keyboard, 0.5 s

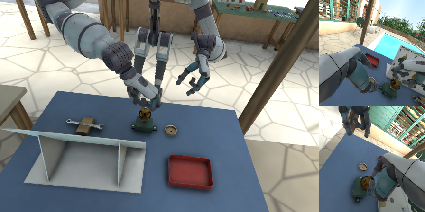R -1 575 575, -2 100 0, 93 2 -37, 7, tips 25 39 133, 26 78 135, 9 54 92. L 168 513 666, -65 64 -40, -51 1 86, 36, tips 21 -19 153, 21 -97 154, 8 -54 93. Camera 716, 7 69 72, 99 -10 0

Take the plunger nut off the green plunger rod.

R> a1 f1 w1 e32 l1 x1
